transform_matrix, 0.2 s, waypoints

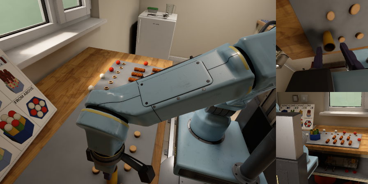R 376 385 102, 1 0 -100, 0 -100 0, 44. Base. Camera 290 569 495, 15 -80 -59, -97 -24 8
matrix: 1.000 -0.004 0.012 0.376 -0.004 -1.000 0.001 0.385 0.012 -0.001 -1.000 0.102; gripper: 0.044
base: 0.000 0.000 0.000

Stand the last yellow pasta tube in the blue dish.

matrix: 1.000 -0.003 0.013 0.376 -0.003 -1.000 0.000 0.383 0.012 0.000 -1.000 0.098
